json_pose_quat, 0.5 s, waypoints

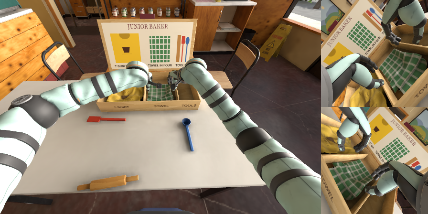R 688 -59 891, 17 9 -98, 91 36 19, 30, tips 13 18 105, 17 61 106, 3 60 105. L 683 56 890, 19 -2 -98, -98 9 -19, 30, tips 12 -18 105, 18 -61 105, 3 -61 105. Base. Head 0 36. Camera 198 0 1282, 66 0 -75, 0 -100 0
{"right": {"position": [0.688, -0.059, 0.891], "rotation": [0.047, 0.559, 0.823, 0.086], "gripper": 0.030, "thumb": [0.013, 0.018, 0.105], "index": [0.017, 0.061, 0.106], "middle": [0.003, 0.060, 0.105]}, "left": {"position": [0.683, 0.056, 0.890], "rotation": [0.064, -0.671, 0.735, -0.073], "gripper": 0.030, "thumb": [0.012, -0.018, 0.105], "index": [0.018, -0.061, 0.105], "middle": [0.003, -0.061, 0.105]}, "base": [0.000, 0.000, 0.000], "head": [-0.001, 0.620]}

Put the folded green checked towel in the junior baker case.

{"right": {"position": [0.691, -0.090, 0.908], "rotation": [-0.117, 0.659, 0.732, -0.130], "thumb": [0.012, 0.018, 0.105], "index": [0.018, 0.060, 0.106]}, "left": {"position": [0.692, 0.081, 0.907], "rotation": [-0.116, -0.662, 0.729, 0.128], "thumb": [0.012, -0.018, 0.104]}, "head": [-0.001, 0.622]}
